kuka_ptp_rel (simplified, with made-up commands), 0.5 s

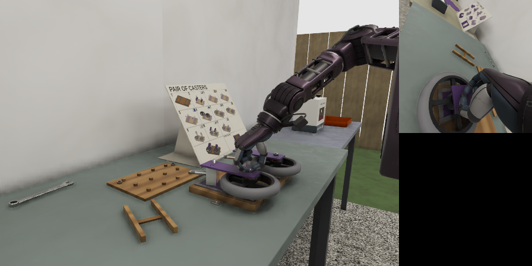R joints 107 43 -130 124 63 -26 33, 418 -57 75, 0 -1 -100, 48 88 -1, 3, tips 14 26 90, 15 48 92, 5 37 53, -8 34 49, -18 33 44. Torso joints 642. Base. Camera 18 457 307, 73 -65 -21, -66 -75 1

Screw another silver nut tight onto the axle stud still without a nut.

PTP_REL {A1 -11.96, A2 -5.16, A3 13.81, A4 9.24, A5 -20.40, A6 -43.43, A7 56.83}
GRIP(0.1)
SET_ring({ring_x 0.2, ring_y 0.8, ring_z -0.9})
SET_little({little_x -0.3, little_y 0.9, little_z -0.9})
